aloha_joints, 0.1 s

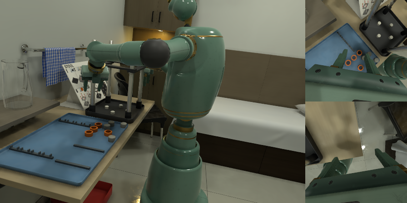R joints 7 45 1 131 160 163 137, 330 -347 899, 0 0 -100, 0 -100 0, 110. L joints 76 82 -77 118 -103 64 -38, 448 316 980, 32 -42 -85, -80 -60 0, 52. Torso joints 329. Base. Camera 24 1171 1231, 15 -94 -29, -98 -19 11
[1.322, 1.436, -1.337, 2.064, -1.795, 1.112, -0.665, 0.47, 0.118, 0.784, 0.020, 2.287, 2.789, 2.846, 2.399, 1.00, 0.329, 0.000, 0.000, 0.000]

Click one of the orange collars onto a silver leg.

[1.182, 1.425, -1.382, 1.962, -1.595, 0.899, -0.932, 0.47, 0.118, 0.784, 0.019, 2.287, 2.789, 2.846, 2.399, 1.00, 0.329, 0.000, 0.000, 0.000]
